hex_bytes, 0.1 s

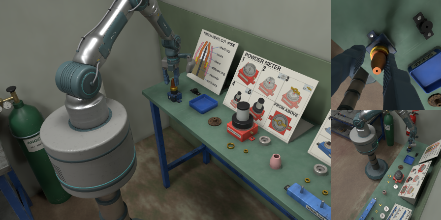R -40 902 1480, 0 100 1, 93 0 -38, 39. Camera 1006, -6 59 81, 99 11 0

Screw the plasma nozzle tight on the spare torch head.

7F8810781800800800915
